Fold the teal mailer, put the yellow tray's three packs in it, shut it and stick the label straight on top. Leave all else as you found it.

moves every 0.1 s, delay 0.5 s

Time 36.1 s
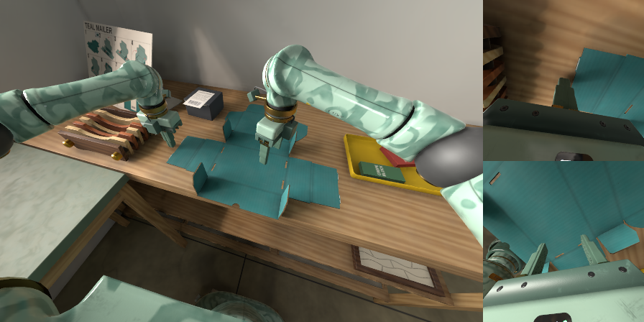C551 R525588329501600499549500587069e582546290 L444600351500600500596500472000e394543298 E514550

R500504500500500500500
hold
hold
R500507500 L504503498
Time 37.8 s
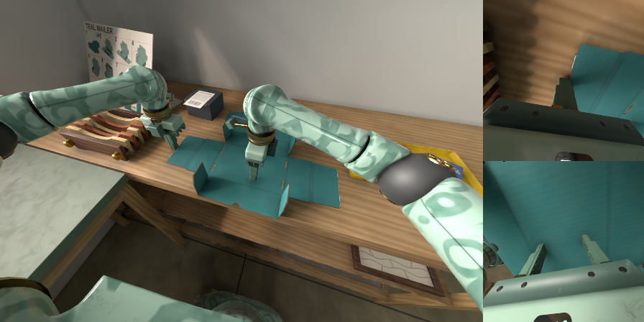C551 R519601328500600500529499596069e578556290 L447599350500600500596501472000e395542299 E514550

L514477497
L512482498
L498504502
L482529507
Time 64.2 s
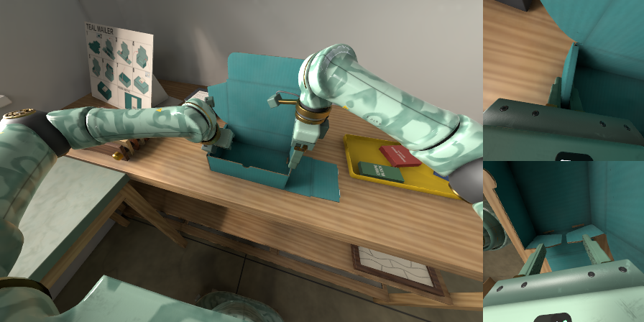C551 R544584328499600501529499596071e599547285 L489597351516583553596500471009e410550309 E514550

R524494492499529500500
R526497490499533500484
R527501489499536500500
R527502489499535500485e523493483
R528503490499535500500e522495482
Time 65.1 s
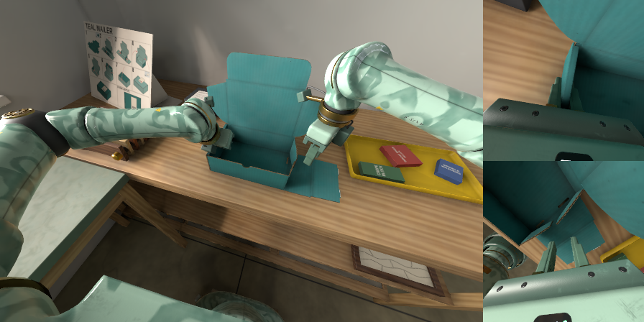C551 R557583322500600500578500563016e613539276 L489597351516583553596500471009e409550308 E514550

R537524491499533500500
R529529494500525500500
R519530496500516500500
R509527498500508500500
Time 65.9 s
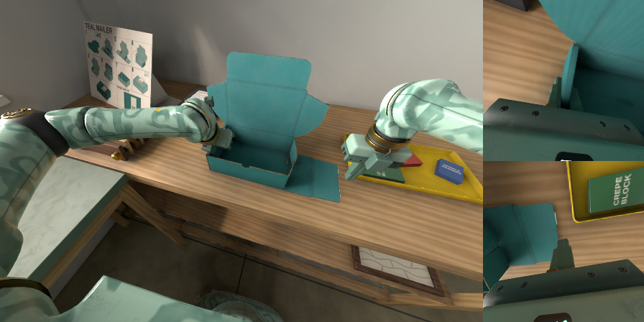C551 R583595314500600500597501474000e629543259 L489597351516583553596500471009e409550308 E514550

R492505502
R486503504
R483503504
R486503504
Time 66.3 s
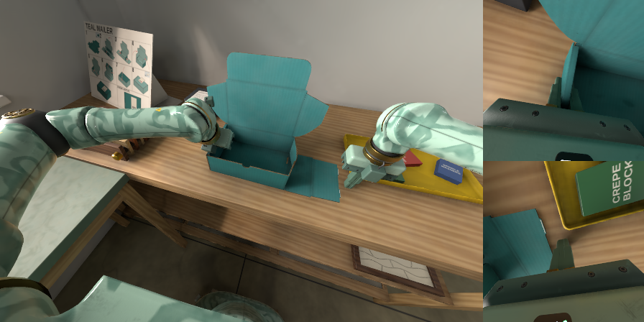C551 R585601314500600501595500470000e630545258 L489597351516583553596500471009e410550309 E514550

R492502503500499501500
R495501502
R495498502
R495493502
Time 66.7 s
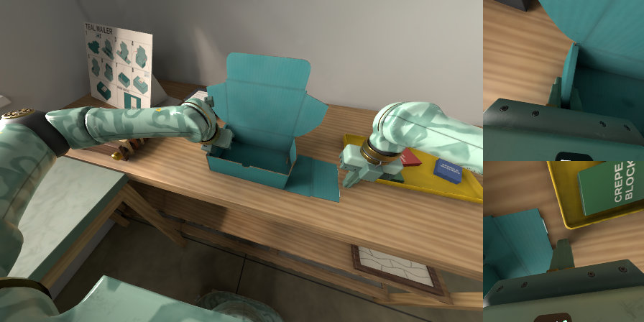C551 R582601315500600500595500470000e628544261 L489597351516584553596500471009e409550309 E514550

R495487501
R494482501
R492478502
R490475503
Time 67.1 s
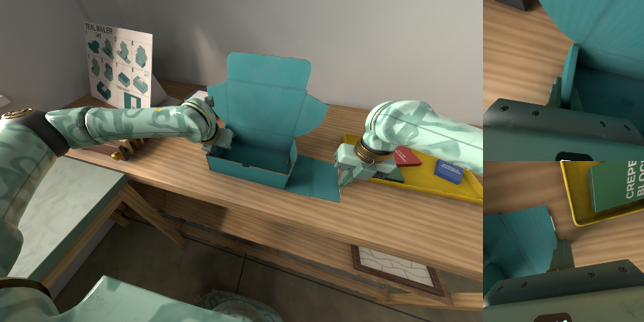C551 R580601315501600500595499470000e627544262 L489597351516584553596500471009e409550308 E514550

R488474504
R487475504
R486477504
R485477504
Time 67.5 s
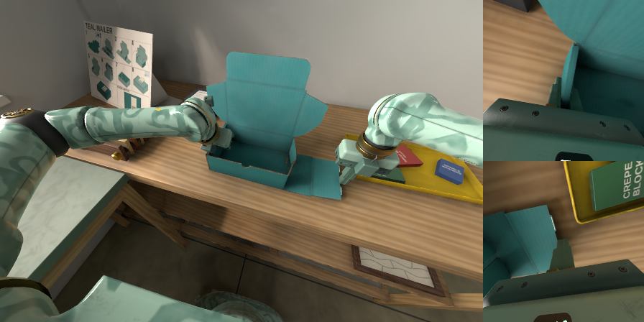C551 R579596315500600500595500470000e627540263 L489597351515584553596501471009e409550308 E514550

R485479505
R487484504
R504501499
R521520493
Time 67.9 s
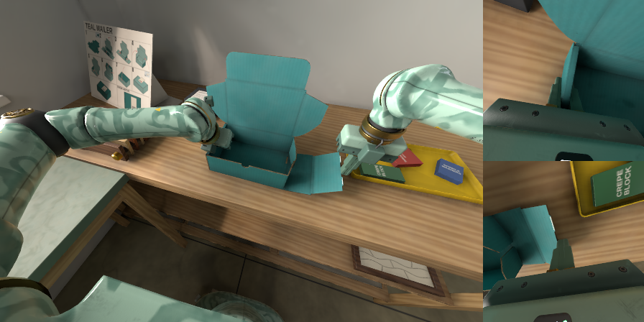C551 R575585316500600500595500470000e624534266 L489597351515584553596501471009e409550308 E514550

R524528492
R517529495
R512538497e506527491
R511545496e505532490
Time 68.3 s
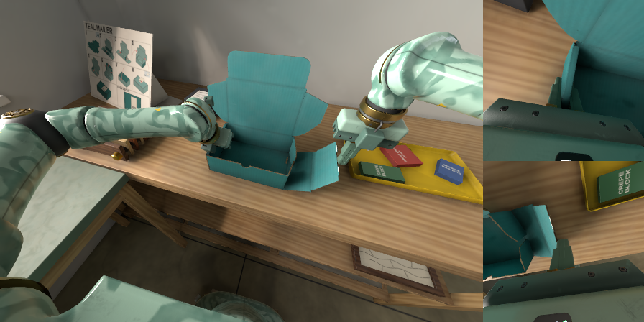C551 R570578318500600500595500470000e623530267 L489597351516584553596500471009e409550308 E514550

R507532497e503520493
Re501506497
R500500500
hold
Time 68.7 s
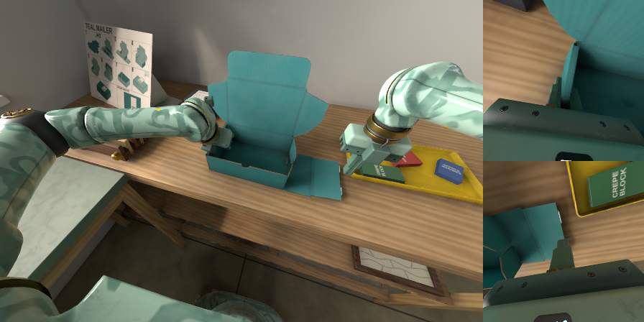C551 R579590315500600500595500470000e627540262 L489597351516584553596500471009e409550308 E514550

hold
R497499501
R494498502
R495496502
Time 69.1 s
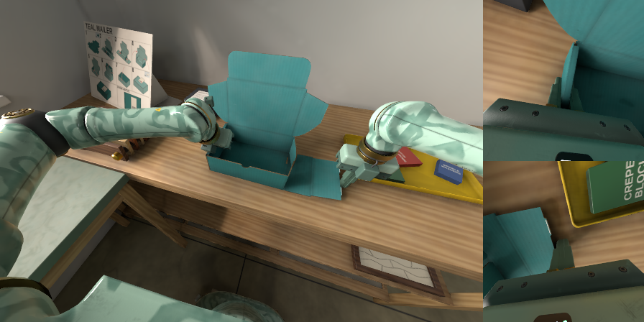C551 R582601315500600500596500470000e628545260 L489597351516584553596500471009e409550308 E514550

R497494501500500501500
R497492501502500508500
R495489501505500515500
R493486502507500521500
R492483503508500525500
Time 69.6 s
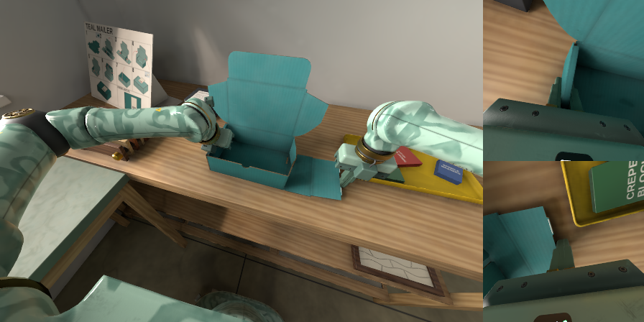C551 R580601315500600500596500470000e627545261 L489597351516584553596500471009e409550308 E514550

R490478504507500523500
R487473504506500518500
R483470505
R481470506500500500516
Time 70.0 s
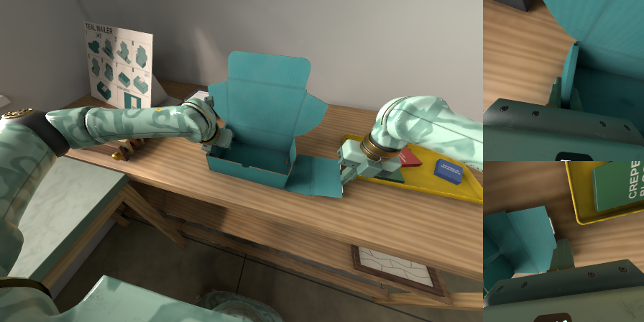C551 R579597315485599505594515471000e631546255 L489597351516584553596500471009e409550308 E514550

R481473506497500490500
R482476505495500484534
R481478506494500480500
R480481506493500479518
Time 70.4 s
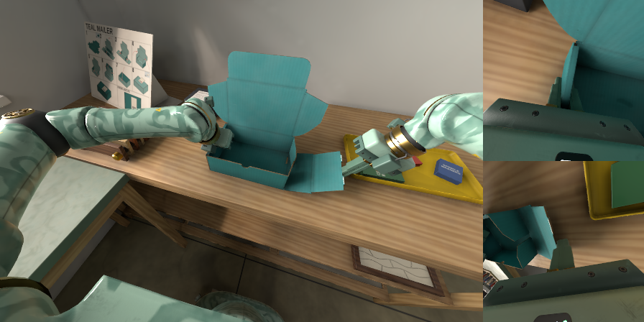C551 R574587317457589513585545474000e634547250 L489597351516584553596500471009e409550308 E514550

R479484507493500479500
R477486507494500481517
R475491508497500488500
R473498509500500495500
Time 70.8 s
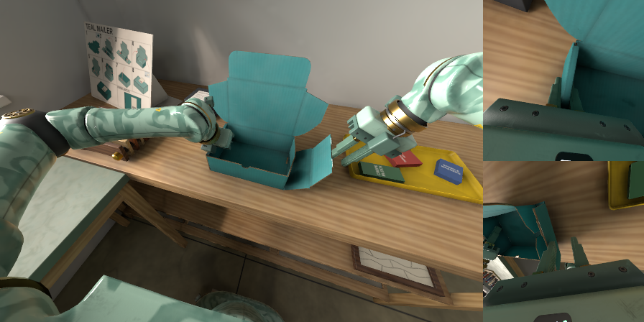C551 R566576319471595509591530472033e626536264 L489597351516584553596500471009e409550308 E514550

R473507512508500497500
R473513516515500496500
R478518516518500495500e489515510
R486520515519500495500
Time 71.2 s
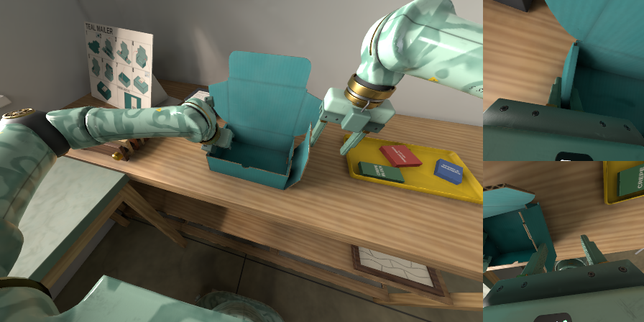C551 R556569322498600500595502470068e610522277 L489597351516584553596500471009e409550308 E514550

R492522513520500494500
R497521511519500494497
R501519509519500494500
R503516508518500494492
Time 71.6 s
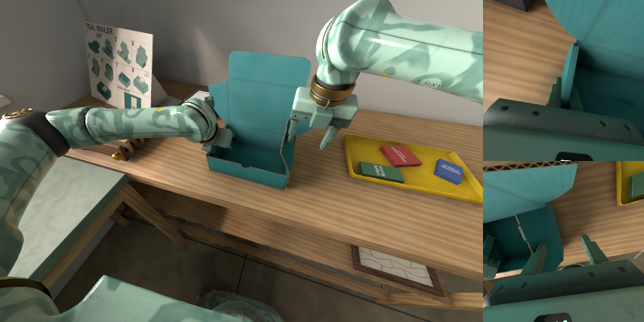C551 R545572328505599514595500470068e602524282 L489597351516584553596500471009e409550308 E514550

R503516505511500496500
R500519503504500498492
R499521502
R499522501500500500494
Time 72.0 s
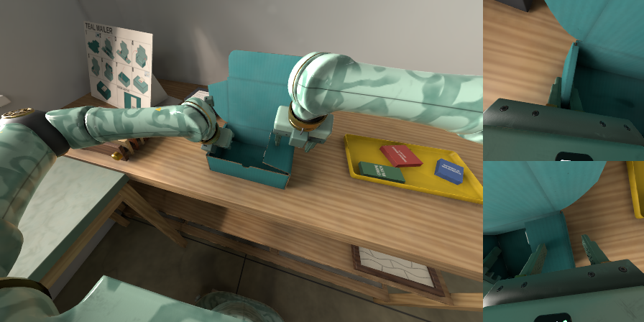C551 R542580333512591541596500471065e602530284 L489597351516584553596500471009e409550308 E514550

R499521500
R500517500499500500486
R502511500
R504504499499500499483
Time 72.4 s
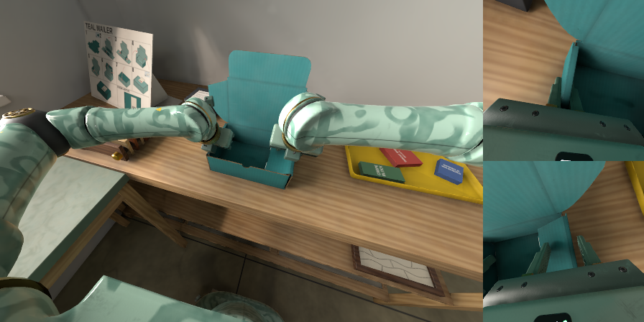C551 R542587335516583553596501471052e601535284 L489597351516584553596500471009e409550308 E514550

R507499498
R508497497500500499490
R507497498500500499490
R505498500499500499490
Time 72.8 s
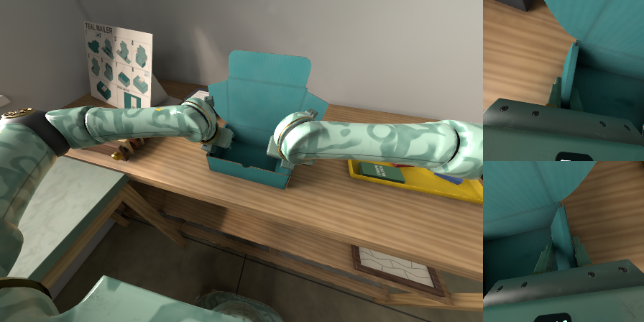C551 R542595335516583553596501471032e601540284 L489597351516584553596500471009e409550308 E514550

R503498500499500498491
R502499500500501498492
R502499500500501499493
R501499500500500499494
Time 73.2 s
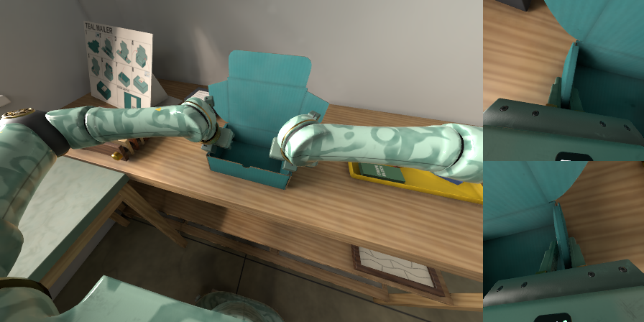C551 R544595334515583553596502471020e603540283 L490597350516584552596500471009e409550308 E514550

R500499500500500499495
R500499500500500499495
R500499500500500500495
hold
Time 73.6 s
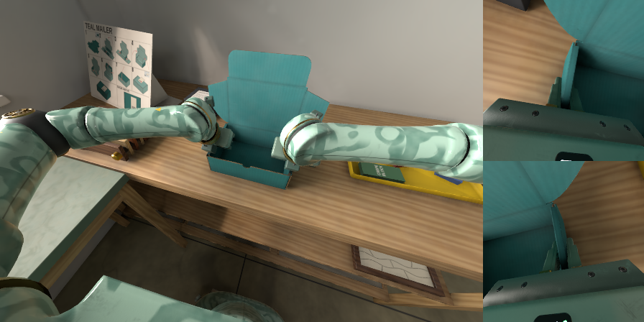C551 R544594334516583553595501470011e603539283 L490597351516584552596500471009e409550308 E514550

hold
R500503500500500500504
R500506500
R500508500
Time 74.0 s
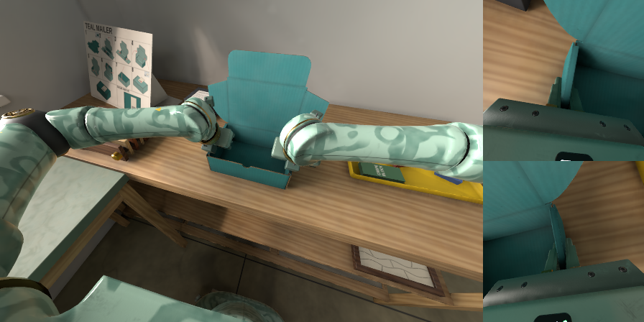C551 R545594334516583553596500471009e603539283 L490597351516584552596500471009e409550308 E514550

R500511500
R500514500
R500517500
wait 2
R500506501
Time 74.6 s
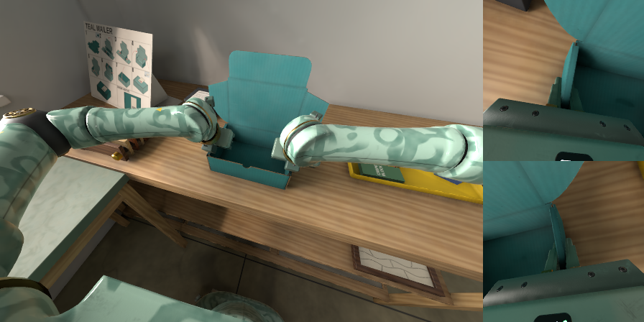C551 R545595334516583553596501471009e603540283 L489597351515584552596500471009e410550309 E514550

R500503501
R500502501
hold
hold
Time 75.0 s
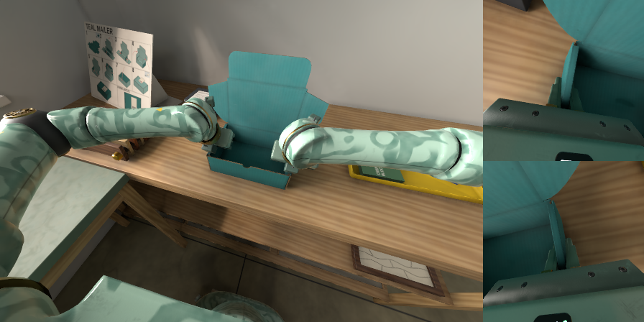C551 R545597334516584552596500471009e603541283 L489597351516584553596500471009e410550309 E514550

R500502501500500500517 L499502501501500500517
hold
hold
hold
R499491498 L498492498
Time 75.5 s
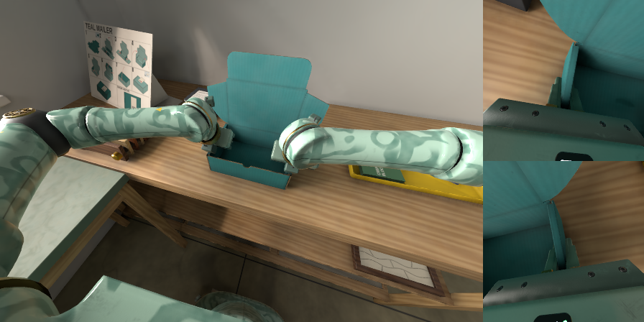C551 R545597334516584552596500471009e603541283 L489597351516584553596500471009e410550309 E514550

R498473493 L497474493
R496458488 L496458489
R496453486 L496453486
R497464490 L497463490
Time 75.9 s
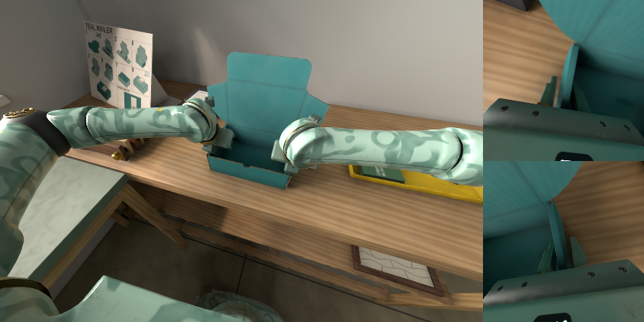C551 R545597334515584552596500471026e603541283 L489597351515584553596500471026e410550308 E514550

R499483495 L499482495499500500500
L500496499
R500500500
hold
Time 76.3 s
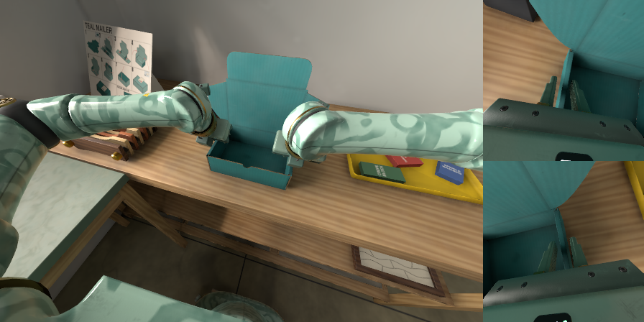C551 R543582330515584553596501471026e604530282 L488582347516583553596500471026e408542308 E514550

hold
hold
L499499498
hold
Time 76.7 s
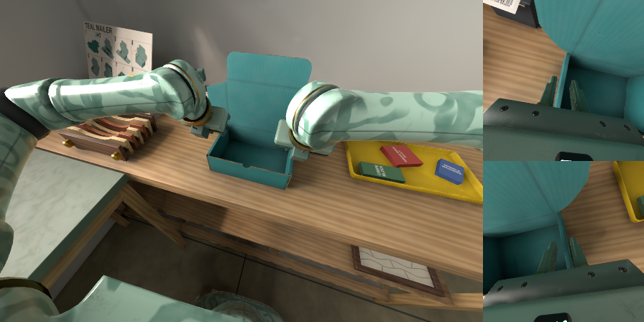C551 R543578328516584553596500471026e603526282 L488578345516583553596500471026e407539308 E514550

hold
hold
R518494492496499501512e517502489 L484494486494499502500
R536488484493498502525 L467488473488498504500
R545485480491497502500 L461483466485498504500
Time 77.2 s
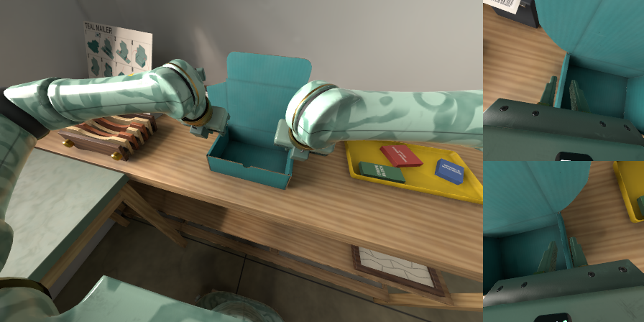C551 R543578328516584553596500471026e603526282 L487577345516583553596500471026e407539308 E514550

R546485480491497502512 L460484466484498504503
R546486482491498502500 L459485467484498504500
R546487482491498502510 L459485466484498505500
R548489484492498502500 L459484466484498505500
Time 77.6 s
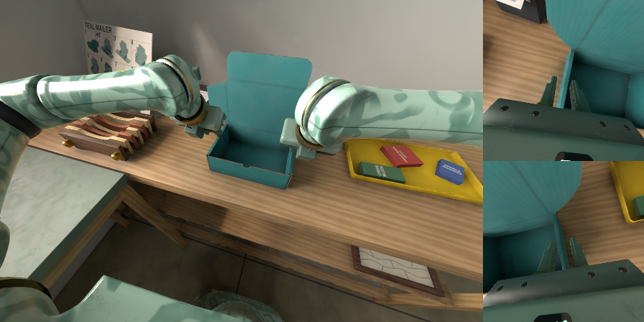C551 R550576325514586548596500472051e611527277 L481575340513588546596500473026e402536305 E514550

R548491487493498501508 L460484466484498505500
R550494491493498501500 L460483466483498505500
R550496493495498501507 L463484469485498505500
R549498494496499501500 L477490480490499503500
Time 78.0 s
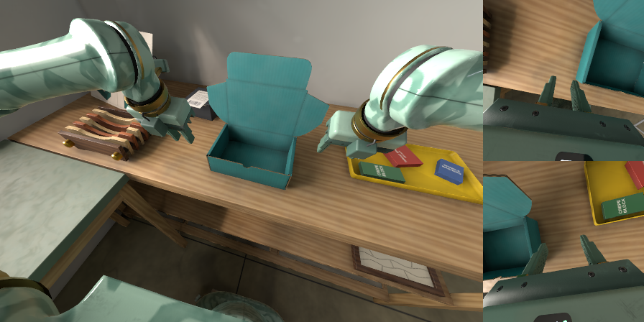C551 R569570318509592537597500476073e626526262 L464569326507596526597499475029e391529295 E514550

R550498495496499501507
R550499496496499500500
R550500496496499500508 L499500500
R550499495496499501500
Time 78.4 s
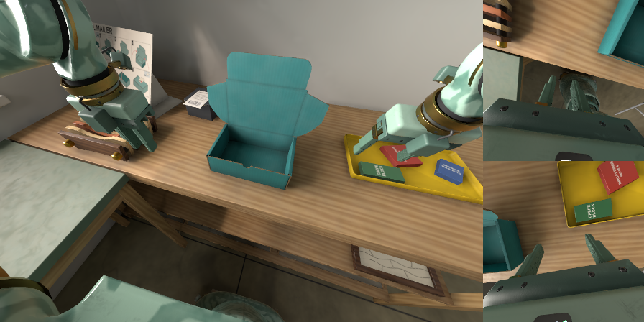C551 R590568314506595529598500479088e636528247 L448562312501600504598500478029e382526284 E514550

R549498495496499501507
R550498496497499500500
R547499496497500500500
R528499497498500500500
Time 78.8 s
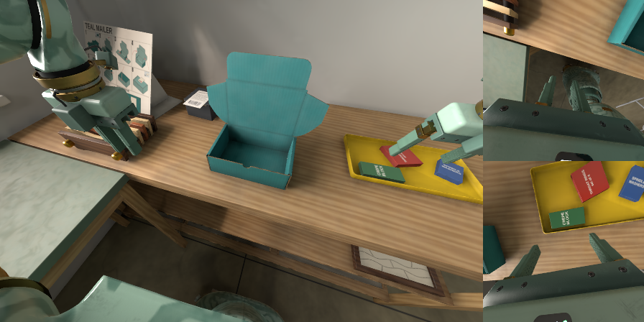C551 R612567312504597523598500481103e640530237 L446561310500600500598500478029e381526282 E514550

R510499499
hold
hold
hold
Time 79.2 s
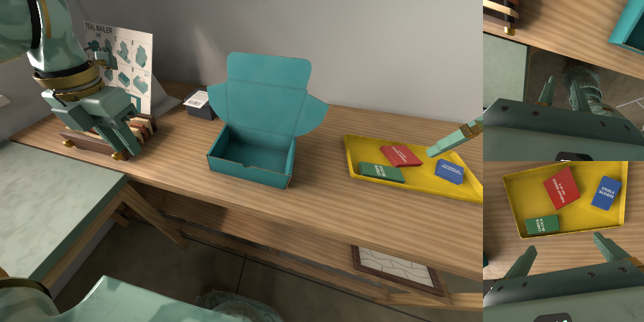C551 R633567310502598518598501482110e641532232 L446561310500600500598500478029e381526282 E514550

hold
hold
R499499499
hold
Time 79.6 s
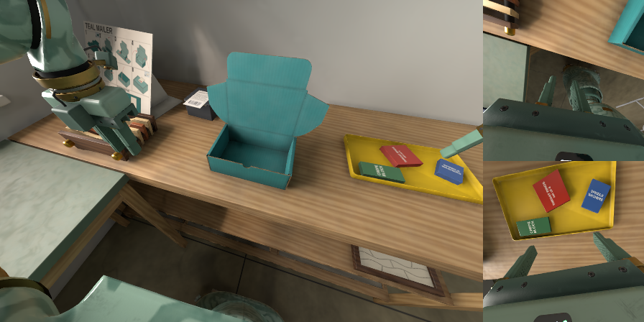C551 R635567310503598517598500482110e641532232 L446561310500600500598500478029e381526282 E514550

hold
R500499500
hold
E491496
E468485
E439471
E418461
E418461
E441471
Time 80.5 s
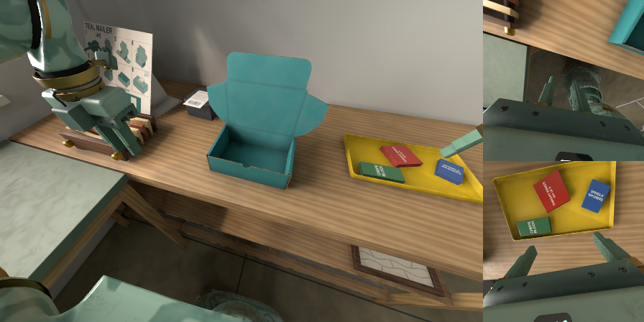C550 R635567311503598517599500483110e641532233 L445561309500600500598500479029e381526281 E513550

hold
hold
hold
hold
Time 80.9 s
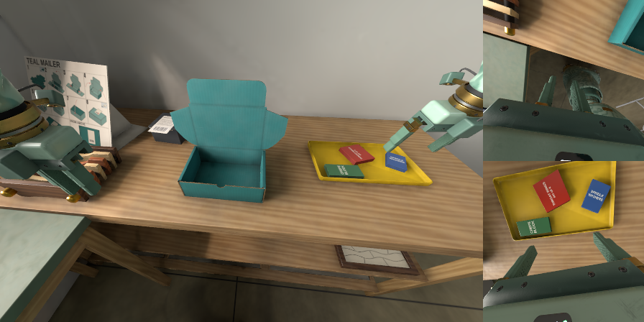C543 R607569342498598517599500512110e635534270 L426564287500600500600500508029e372529242 E497542

hold
hold
R494505515497496499497
R489510532495492498494
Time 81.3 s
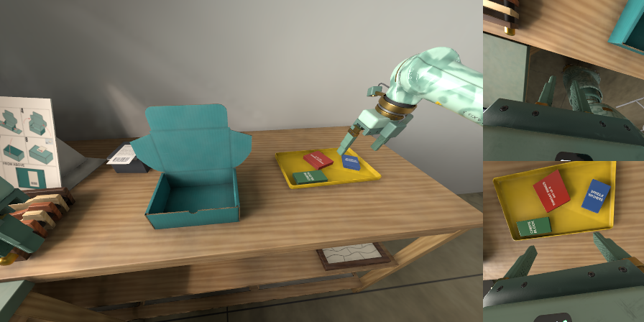C539 R594570352496598517597500523110e630535283 L420565277500600500598500519029e372530226 E490539

R486513540493490497500
R486513539493489497500
R486514538494489497500
R488517536495491498497
R490527526497494498500
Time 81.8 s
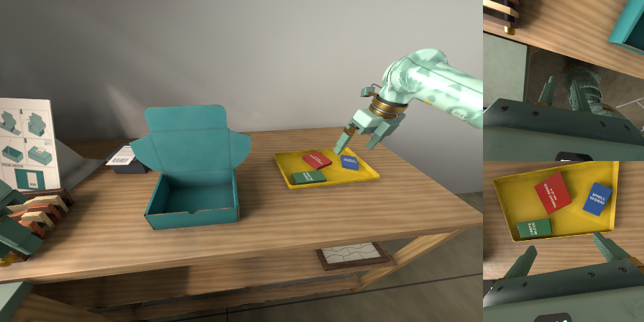C539 R591572359496599513596500529104e624535290 L420565276500600500598500519029e372530226 E490539

R495534514499496498500
R499524505500498499500 L501499499
R500509502
hold
